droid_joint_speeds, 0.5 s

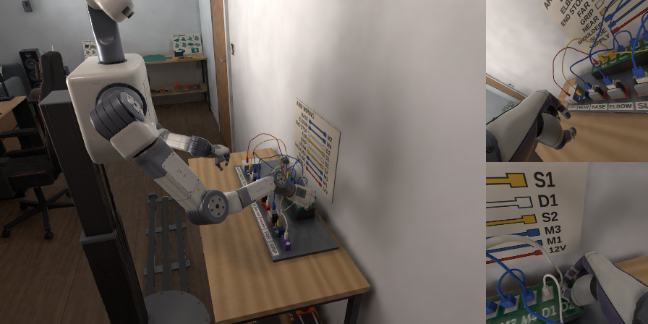R joints 31 8 -48 63 -8 -42 100, 669 -28 88, 31 50 -80, 84 -54 -1, 2, tips 14 35 125, 16 59 126, 7 45 63, -10 43 56, -22 42 51. L joints 0 31 -48 123 -33 -104 80, 380 235 152, 11 28 -95, -76 -59 -26, 9, tips 15 -29 124, 15 -64 126, 6 -43 74, -10 -40 66, -21 -39 60. Torso joints 886. Base. Camera 212 -1008 850, 18 86 -48, 97 -22 -4

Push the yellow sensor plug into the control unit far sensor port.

[0.00, 0.00, 0.00, 0.00, 0.00, 0.00, 0.00, 0.89, 0.000, -0.015, -0.001, -0.001, 0.011, 0.000, -0.001, -0.002, 0.014, 0.000, -0.005, 0.014, 0.001, -0.003, 0.008, 0.00, 0.00, 0.00, 0.00, 0.00, 0.00, 0.00, 0.90, 0.000, 0.000, 0.000, 0.000, 0.000, 0.000, 0.000, 0.000, 0.000, 0.000, 0.000, 0.000, 0.000, 0.000, 0.000, 0.000, 0.000, 0.000, 0.000]
